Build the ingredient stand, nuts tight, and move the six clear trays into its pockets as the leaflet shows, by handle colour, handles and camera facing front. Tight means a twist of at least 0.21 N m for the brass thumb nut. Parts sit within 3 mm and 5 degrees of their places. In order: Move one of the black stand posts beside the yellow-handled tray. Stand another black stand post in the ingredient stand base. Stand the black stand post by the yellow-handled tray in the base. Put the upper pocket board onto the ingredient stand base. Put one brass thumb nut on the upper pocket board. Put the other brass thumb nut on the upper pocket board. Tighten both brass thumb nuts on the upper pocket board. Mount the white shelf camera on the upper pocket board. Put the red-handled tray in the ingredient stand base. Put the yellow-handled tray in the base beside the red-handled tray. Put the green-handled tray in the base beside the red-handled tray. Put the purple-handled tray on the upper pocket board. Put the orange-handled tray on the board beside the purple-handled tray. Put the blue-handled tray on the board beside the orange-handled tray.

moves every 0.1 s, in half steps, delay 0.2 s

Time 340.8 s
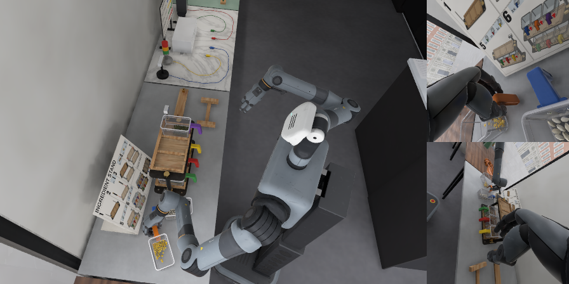C556 R556769483478595522429500430044t516516624i526577625m506577624r487541566e658732449 L442848350511595472593500536022t516475624i525437625m506436625r486437621e495763298

Li500500499m500505500r500500499
Lt501489498i499507498m500502499r500503499
Lt502473492i499516495m500505497r500504498
Lt504460484i498522491m500509495r500505498
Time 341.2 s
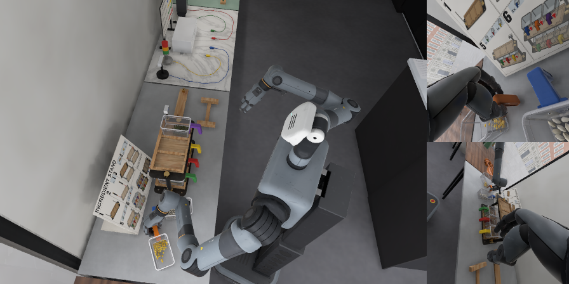C556 R556769483478595522429500430044t516516624i526577625m506577624r487541566e658732449 L442848350511595472594500535021t517476624i525439625m506440625r486439621e495763298

Lt505458481i498524489m500511494r500506498
Lt506458481i498525489m500512494
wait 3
L500488500
L500474500
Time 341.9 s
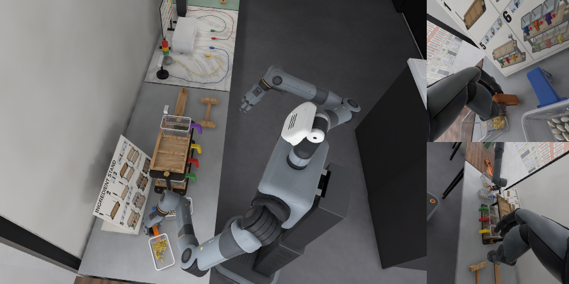C556 R556769483478595522429500430044t516516624i526577625m506577624r487541566e658732449 L443848350511595472593500535017t516473623i525440625m506440624r486440621e495763298

L501452505500508500500e487478479
L505432512498518499500e482468471
L508426526498526499500e482468476
L512430539498534499500
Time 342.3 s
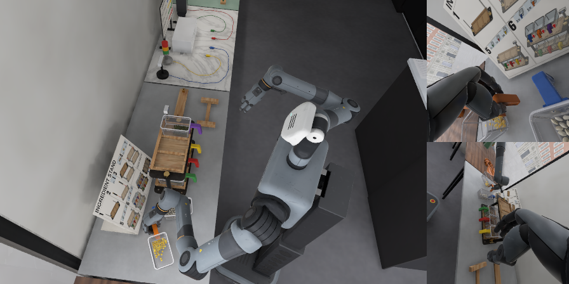C556 R556769483478595522429500430044t516516624i526577625m506577624r487541566e658732449 L443838352509595471596500529017t516473623i525440625m506440624r486440621e493759294

L516434548498536499500
L519440552498536499500
L520444553498536499500
L523448552498536499500
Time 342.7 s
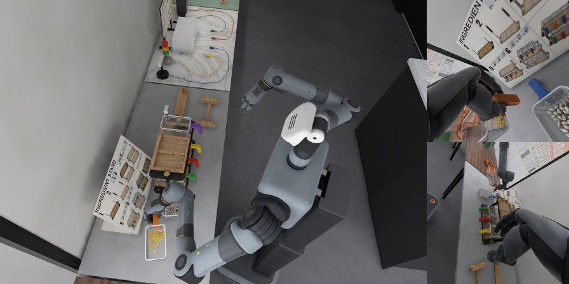C556 R556769483478595522429500430044t516516624i526577625m506577624r487541566e658732450 L446824361501595469600500503017t516473623i525440625m506440624r486440621e490753291

L526448552500538500500
L526446552500538500500e481474505
L527444550497536501500
L530444552497536501500
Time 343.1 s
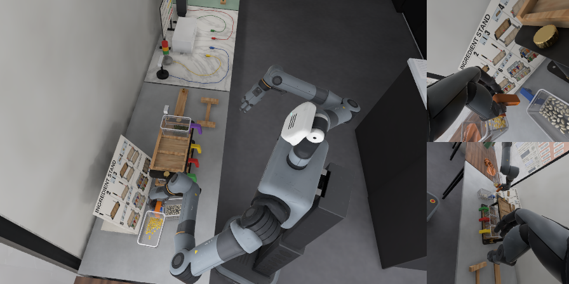C556 R556769483478595522429500430044t516516624i526577625m506577624r487541566e658732450 L451812373492595470597500475017t516473623i525440625m506440624r486440621e487749292

L533446551498536499500
L533446551500536500500
L534448549500536500500
L536448550500536500500e483478518
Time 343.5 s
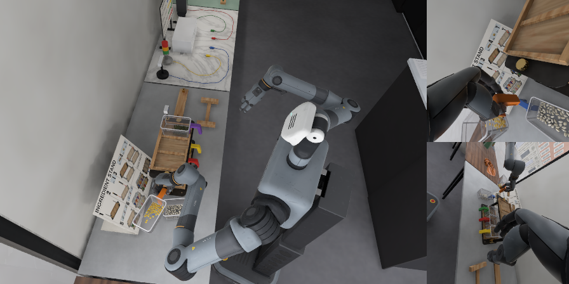C556 R556769483478595522429500430044t516516624i526577625m506577624r487541566e658732450 L458800384483595473586500449017t516473623i525440625m506440624r486440621e483745294

L539450552498536499500e483478522
L541454553497538501500e485482526
L544460557499538502500e485486531
L546464561500536500500e485488538
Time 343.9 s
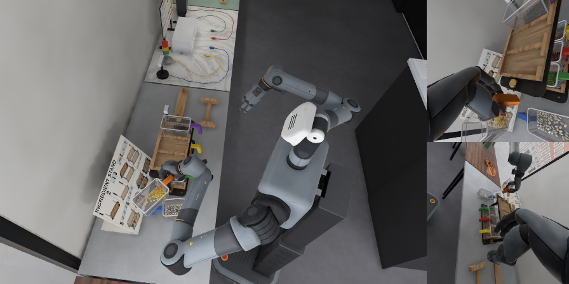C556 R556769483478595522429500430044t516516624i526577625m506577624r487541566e658732449 L467789397475594478565500424017t516473623i525440625m506440624r486440621e480741299

L548468564500536500500e488492541
L550472565500536500500e489492547
L554482570500536500500e491494552
L557488574499536502500
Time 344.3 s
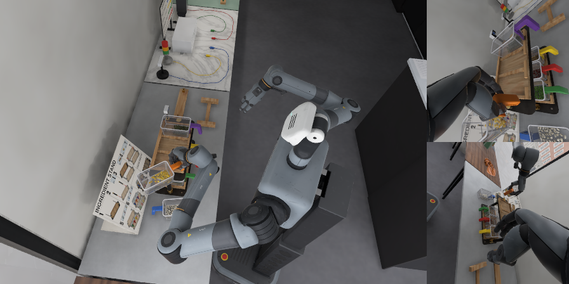C556 R556769483478595522429500430044t516516624i526577625m506577624r487541566e658732449 L476783410471594485545500411017t516473623i525440625m506440624r486440621e477739308

L558496577499538502500
L558502579502538501500
L556510580502536501500
L551518577500536500500
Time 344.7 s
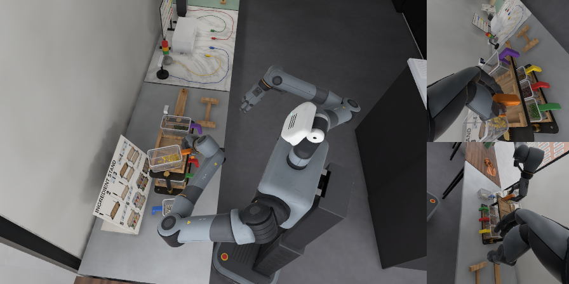C556 R556769483478595522429500430044t516516624i526577625m506577624r487541566e658732449 L488782427467594493518500402017t516473623i525440625m506440624r486440621e477739322

L536522566502534501500e506494550
L520524550502528501500
L504518530502520501500
L496512511502512501500
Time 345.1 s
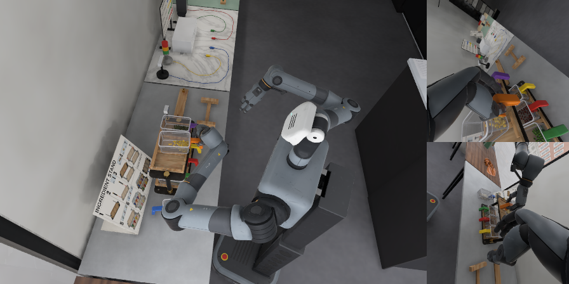C556 R556769483478595522429500430044t516516624i526577625m506577624r487541566e658732449 L497787443466594502492499400017t516473623i525440625m506440624r486440621e478738333

L493506501
hold
Li498526488m500511495
L500498500500500500500
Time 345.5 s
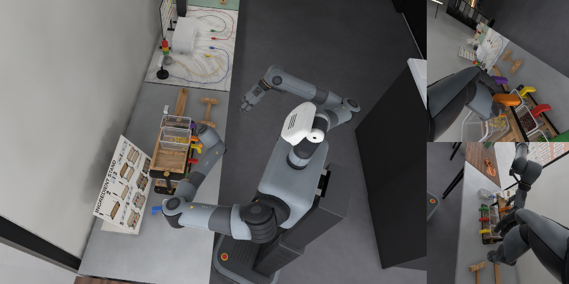C556 R556769483478595522429500430044t516516624i526577625m506577624r487541566e658732449 L496788444466594504488500401017t516473623i525440625m506440624r486440621e478738334

hold
hold
hold
hold
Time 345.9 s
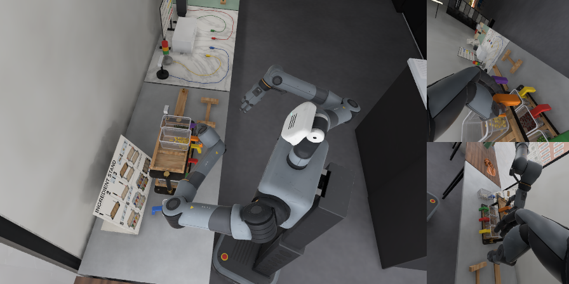C556 R556769483478595522429500430044t516516624i526577625m506577624r487541566e658732449 L496788444466594504488500401017t516473623i525440625m506440625r486440621e478738334

hold
L498502499502500501500
L488510500505502499500
L479516500511502497500
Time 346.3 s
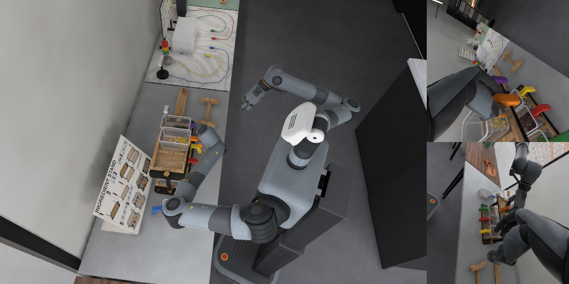C556 R556769483478595522429500430044t516516624i526577625m506577624r487541566e658732449 L496789444466594504488500401017t516473623i525440625m506440625r486440621e478738333

L480514498512500495500
L486510497510500499500
L494508499
L498510499502500501500
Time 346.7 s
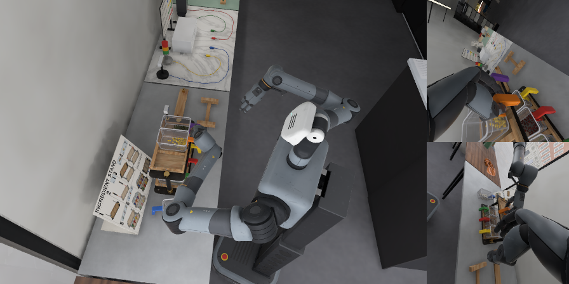C556 R556769483478595522429500430044t516516624i526577625m506577624r487541566e658732449 L492791444468594512488508401017t516473623i525440625m506440625r486440621e479742328

L499508497
L499504493
L500502496497500501500
L500502500493500501500
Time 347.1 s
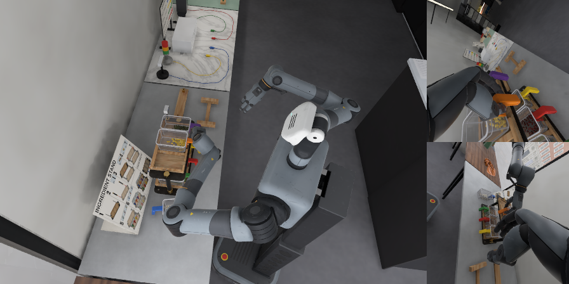C556 R556769483478595522429500430044t516516624i526577625m506577624r487541566e658732449 L491793444468594512488509401017t516473623i525440625m506440625r486440621e479743327

L501504505490500501500
L502506508489500503500
L502504508
L501502505497500501500
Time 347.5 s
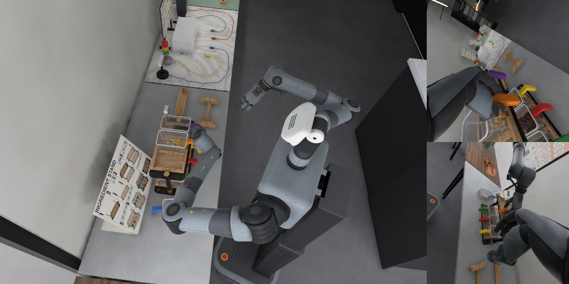C556 R556769483478595522429500430044t516516624i526577625m506577624r487541566e658732449 L491795444468594506488502401017t516473623i525440625m506440625r486440621e479741331

hold
hold
hold
hold
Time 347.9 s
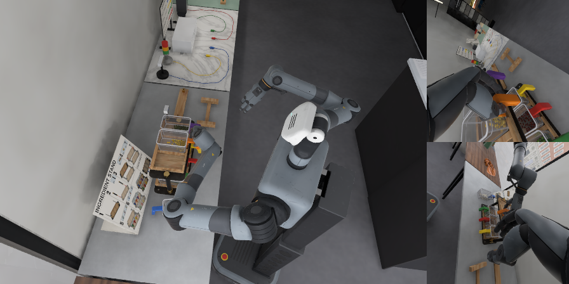C556 R556769483478595522429500430044t516516624i526577625m506577624r487541566e658732449 L492795445468595505488501401017t516473623i525440625m506440625r486440621e479741332

L500500500
hold
Lt503478494i499514495m500506498r500503499
Lt501500500i500501500m500501500r500501500
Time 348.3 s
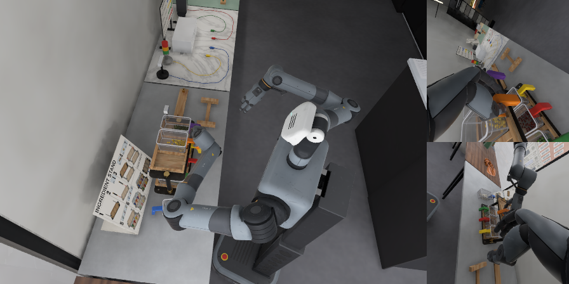C556 R556769483478595522429500430044t516516624i526577625m506577624r487541566e658732449 L492795445468595505488501401017t516473623i525440625m506440624r486440621e479741332

Lt500501500i500499500m500499500r500499500
Lt500501500i500498500m500498500r500498500
Lt500501500i500498500m500497500r500497500
Li500497500m500497500r500497500
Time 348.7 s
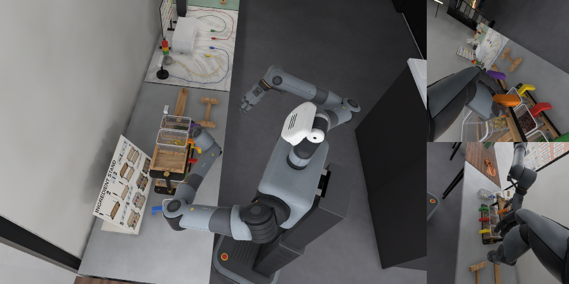C556 R556769483478595522429500430044t516516624i526577625m506577624r487541566e658732449 L492795445468594505488501401022t516476624i525438625m506438625r486439622e479741332

Lt500506499i501491499m500491499r499490500
Lt500510499i501486499m500487499r499490499
Lt500507500r499489499
Lt500502500m500493500r499493500
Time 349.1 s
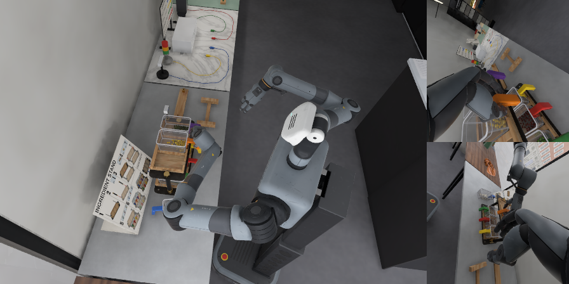C556 R556769483478595522429500430044t516516624i526577625m506577624r487541566e658732449 L492795445468594505488501401035t516481623i526430624m506430624r485430621e479741332

hold
hold
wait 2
L504490498
L508476498
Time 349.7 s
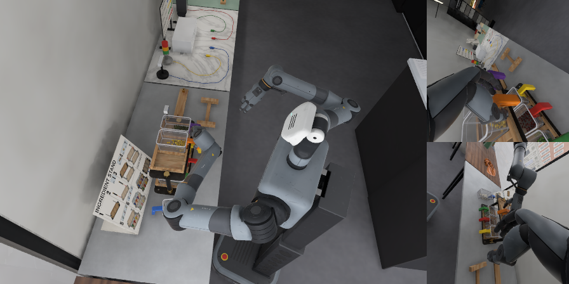C556 R556769483478595522429500430044t516516624i526577625m506577624r487541566e658732449 L492795445468594505488501401044t516484623i526423624m506423624r485423621e479741332

L514456499
L518446496498498499500
L512454491498490499500
L501466487498480499500
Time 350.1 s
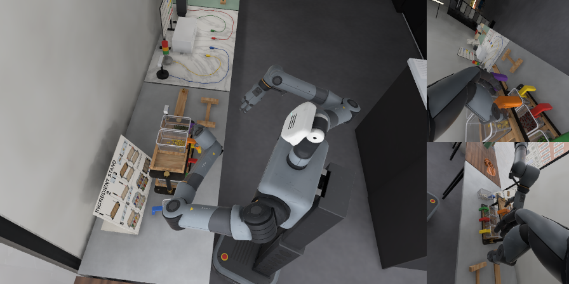C556 R556769483478595522429500430044t516516624i526577625m506577624r487541566e658732449 L494788444468594505488501401044t516484623i526423624m506423624r485423621e478738333

L489476480498472499500e497492498
L482480471498466499500
L478484467497462498500
L476488466497462498500
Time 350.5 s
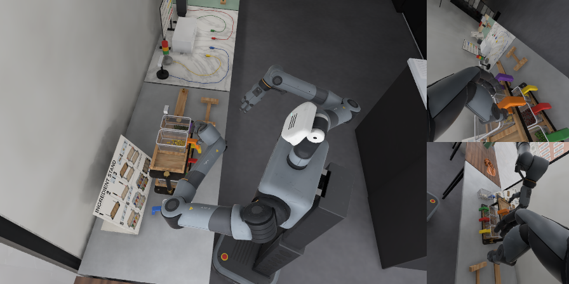C556 R556769483478595522429500430044t516516624i526577625m506577624r487541566e658732449 L493781440468595499504500400044t517484623i526423624m506423624r485423621e477736332

L473492466497462498500
L473494466497462498500
L473494466497462498500
L473498466497462498500
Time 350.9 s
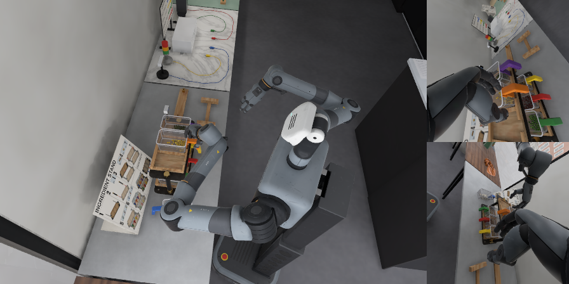C556 R556769483478595522429500430044t516516624i526577625m506577624r487541566e658732449 L488779432472595488533497406044t516484623i526423624m506423624r485423621e477738330

L472500468498464499500
L473500471498464499500e499500497
L474502469497462498500
L474504469497462498500
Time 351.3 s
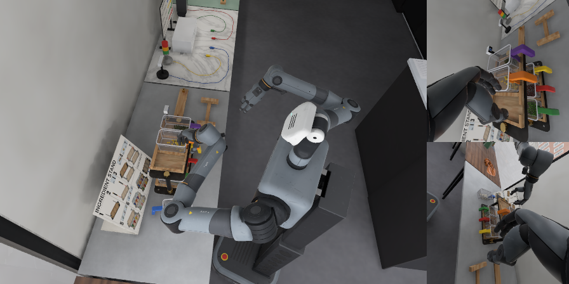C556 R556769483478595522429500430044t516516624i526577625m506577624r487541566e658732449 L482778425478595479558496419044t516484623i526423624m506423624r485423621e478739329

L475504472499462497500
L475506472499462497500
L476508473499464497500
L476508473499464497500
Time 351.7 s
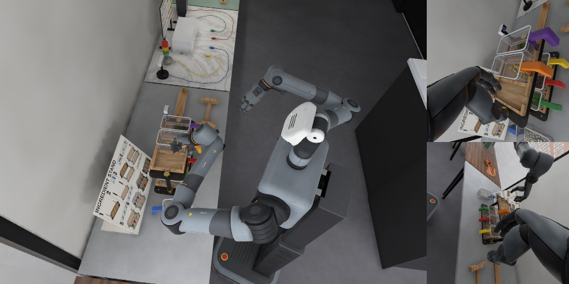C556 R556769483478595522429500430044t516516624i526577625m506577624r487541566e658732449 L477779418488596473579493439044t517484623i526423624m506423624r485423621e479741328

L478508474499462497500
L477510475499462497500e503506502
L477512475499464497500
L476514473499462497500e499500497
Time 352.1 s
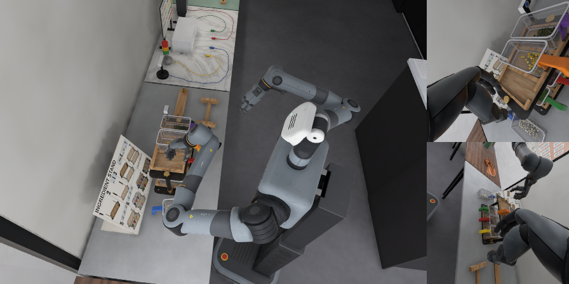C556 R556769483478595522429500430044t516516624i526577625m506577624r487541566e658732449 L472781412498596471593491464044t517484623i526423624m506423624r485423621e480744328

L478514474499462497500e492484498
L477514475501464498500e486470497
L477516475501464498500e485468494
L477516475501462498500e486470497
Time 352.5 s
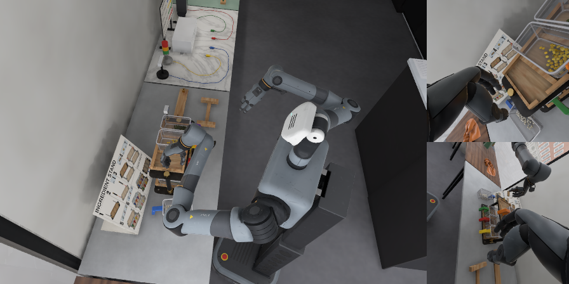C556 R556769483478595522429500430044t516516624i526577625m506577624r487541566e658732449 L467784407509596472599489492044t516484623i526423624m506423624r485423621e478741327

L478518474502462497500e487470495
L478520474502464497500e488470493
L478522474501464498500e489470496
L478522474501462498500e490470494
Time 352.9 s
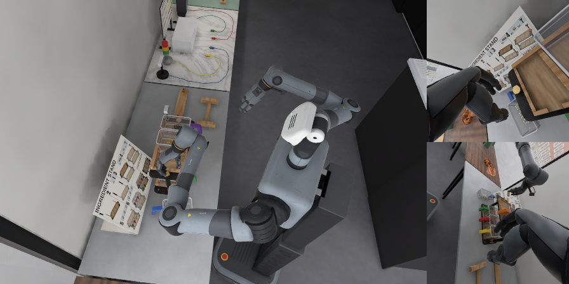C556 R556769483478595522429500430044t516516624i526577625m506577624r487541566e658732449 L463788401518596477597487521044t516484623i526423624m506423624r485423621e476734326

L476524473504462498500e490470494
L476526473504464498500e490470497
L476528470503464499500e492474498
L476530470503462499500e496486495
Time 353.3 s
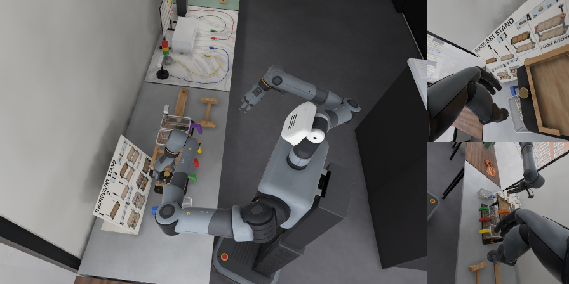C556 R556769483478595522429500430044t516516624i526577625m506577624r487541566e658732449 L458794396525596485587485547044t516484623i526423624m506423624r485423621e473728325

L474532469503462499500
L475534467503462499500
L473538466503464499500
L473540466503464499500
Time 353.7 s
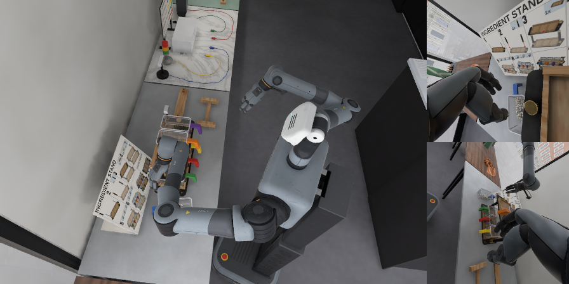C556 R556769483478595522429500430044t516516624i526577625m506577624r487541566e658732449 L453801389529596494570483570044t516484623i526423624m506423624r485423621e473728323

L474542465503462499500
L474544465503462499500
L474544465504464500500
L474546465503464502500
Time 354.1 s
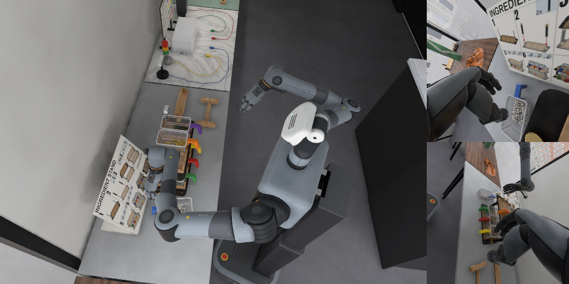C556 R556769483478595522429500430044t516516624i526577625m506577624r487541566e658732449 L446811381530595506544480588044t516484623i526423624m506423624r485423621e475733320

L474550465502462501500e506518497
L477552468502462501500
L477552471503462502500
L481552473503464502500
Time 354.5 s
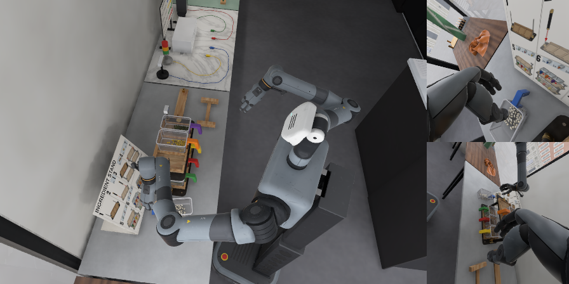C556 R556769483478595522429500430044t516516624i526577625m506577624r487541566e658732449 L441820375527595515520479596044t516484623i526423624m506423624r485423621e476738319

L487548479502468501500
L492542486502472501500
L497530494502478501500
L501520498502486501500
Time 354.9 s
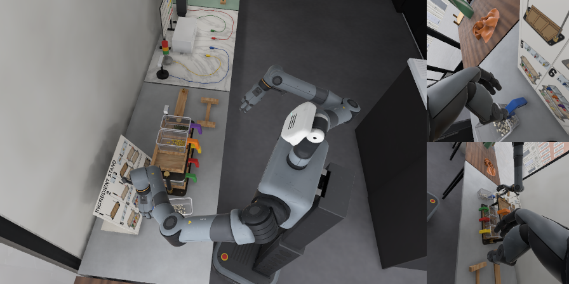C556 R556769483478595522429500430044t516516624i526577625m506577624r487541566e658732449 L437831370521595523495477597044t516484623i526423624m506423624r485423621e479743321

L500508500
hold
hold
hold
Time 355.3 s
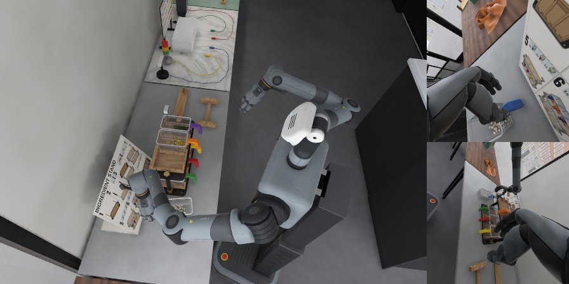C556 R556769483478595522429500430044t516516624i526577625m506577624r487541566e658732449 L437835370518595526487476596044t516484623i526423624m506423624r485423621e480745321

L502506504
L505514507
L508526509
L508536509
L509540512
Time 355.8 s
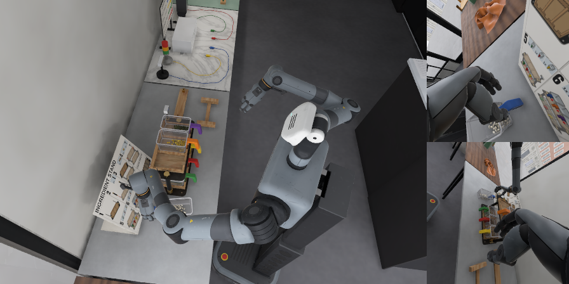C556 R556769483478595522429500430044t516516624i526577625m506577624r487541566e658732449 L438837371518595526487476596044t516484623i526423624m506423624r485423621e481747324

L507538511
L507530508
L504520505
L503510502
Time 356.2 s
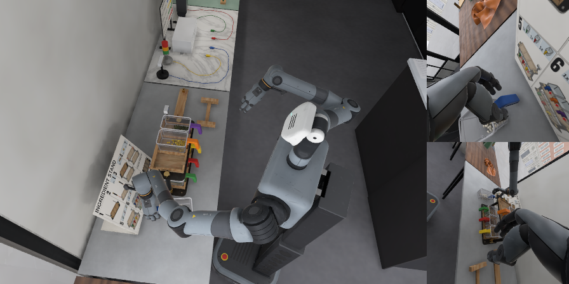C556 R556769483478595522429500430044t516516624i526577625m506577624r487541566e658732449 L439846374519595526487476596044t516484623i526423624m506423624r485423621e484750331

hold
hold
hold
Lt500495500i500504500m500504500r500506500
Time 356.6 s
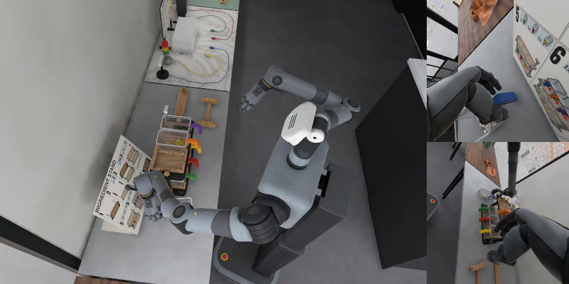C556 R556769483478595522429500430044t516516624i526577625m506577624r487541566e658732449 L440847374518595526487476596044t516484623i526423624m506423624r485423621e485751332

hold
Lt500495500i500504500m500504500r501506500
Lt500496500i500504500m500504500r501506500
Lt500497500i500504500m500504500r501506500
Lt500497500i500504500m500504500r501506500
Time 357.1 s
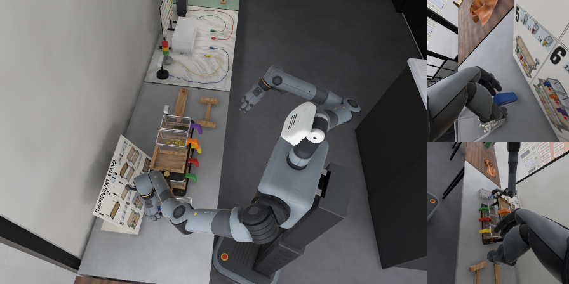C556 R556769483478595522429500430044t516516624i526577625m506577624r487541566e658732449 L440847374518595526487476596035t517479623i526427624m506427624r485429621e485751332

Lt500497500i500504500m500504500r501506500
Lt500496500i500504500m500504500r501506500
Li500504500m500504500r501506499
Lt500501500i500504500m500504500r500501499
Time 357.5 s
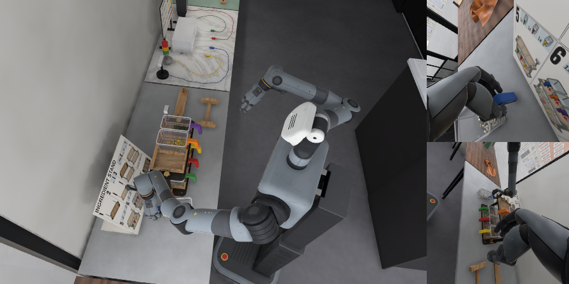C556 R556769483478595522429500430044t516516624i526577625m506577624r487541566e658732449 L440847374518595526487476596026t517475623i525433624m506433624r486437622e485751332

Li500504500m500504500
Li500504500m500504500
Li500499500m500504500
Lm500504500
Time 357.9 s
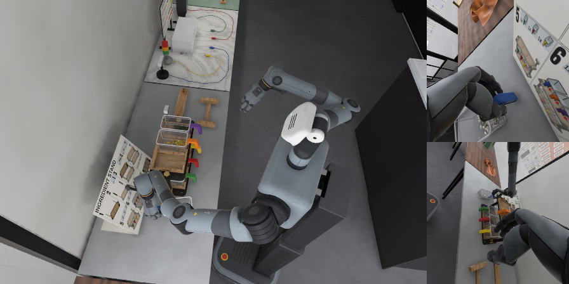C556 R556769483478595522429500430044t516516624i526577625m506577624r487541566e658732449 L440847374518595526487476596024t517476624i525436625m506437624r486438621e485751332

Lt501490498i500504499m500501499r500501500
Lt503474492i499514496m500505497r500503499
Lt505461484i498521492m500509495r500505499
Lt505460482i498522490m500512494r500505498
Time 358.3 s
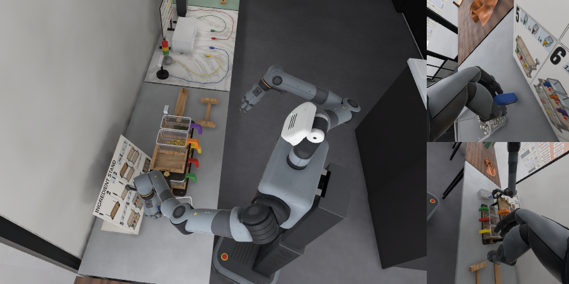C556 R556769483478595522429500430044t516516624i526577625m506577624r487541566e658732449 L440847374518595526487476596020t517474623i525437624m506438624r486439621e485751332

Li498523491m500513495
L500500500t505461483r500506498
L500500500500500500500r500505498
Li498523490
hold
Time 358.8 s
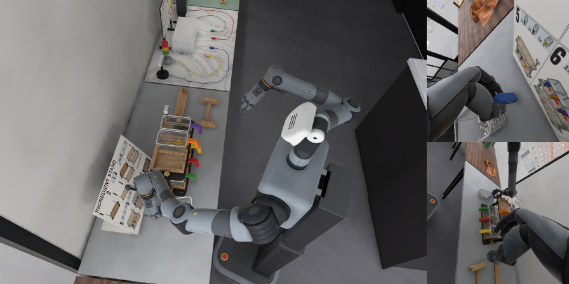C556 R556769483478595522429500430044t516516624i526577625m506577624r487541566e658732449 L440847374518595526487477596018t516473623i525438625m506439624r486439620e485751332

L500494500
L500484500
L498472499500504500500
L499460502500514500500
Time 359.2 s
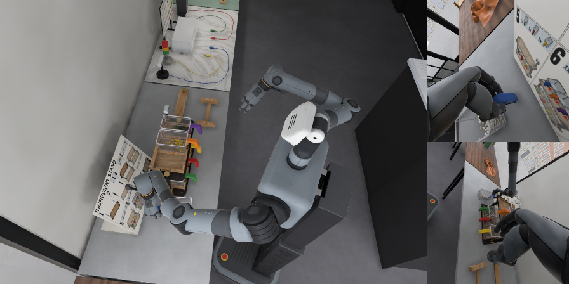C556 R556769483478595522429500430044t516516624i526577625m506577624r487541566e658732449 L440846374518595526487477596018t516473623i525438624m506438625r486439620e484750330

L499456502501524498500
L502460504501532498500
L503464506501536498500
L504466509501536498500
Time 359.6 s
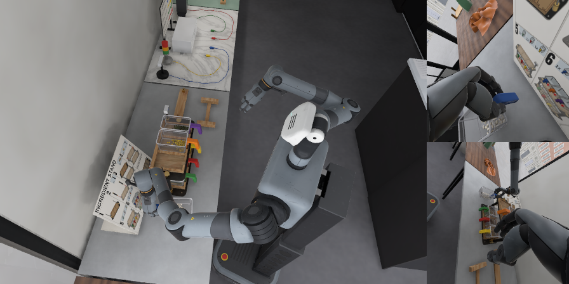C556 R556769483478595522429500430044t516516624i526577625m506577624r487541566e658732449 L440836374523595522507476597018t516473623i525438624m506438625r486439620e481747324

L507468508498536499500
L509470508498538499500
L509470508501538498500e487476486
L510468510501536498500
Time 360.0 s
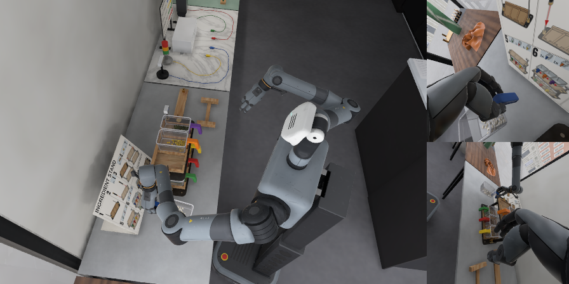C556 R556769483478595522429500430044t516516624i526577625m506577624r487541566e658732450 L442830376528595515531477592018t516473623i525438624m506438625r486439620e479743320

L513468510499536497500m500514493
L516470509498538499500
L516470512500538500500
L518470513499536497500
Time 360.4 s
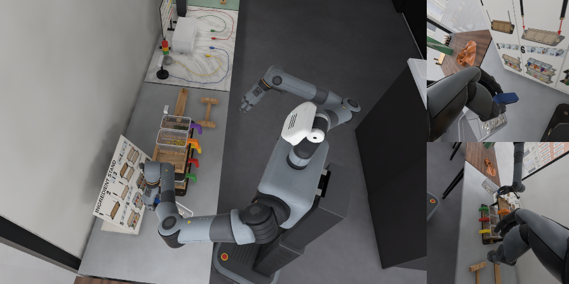C556 R556769483478595522429500430044t516516624i526577625m506577624r487541566e658732449 L445824377531595506555477580018t516473623i525438624m506438625r486439620e476738317

L519468511499536497500
L521466512500536500500
L523466513500538500500
L525468512498538499500e492472491
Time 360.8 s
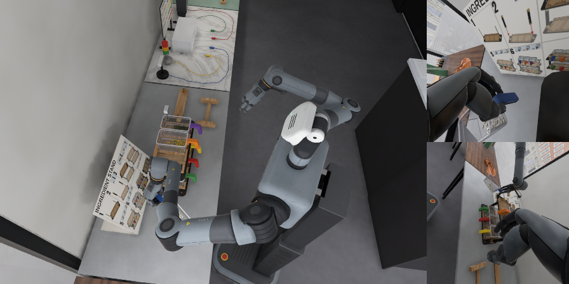C556 R556769483478595522429500430044t516516624i526577625m506577624r487541566e658732449 L449817380532595497575477561018t516473623i525438624m506438625r486439620e475734313

L525468512498536499500
L527466513498536499500
L529466514498536499500
L529466514498538499500
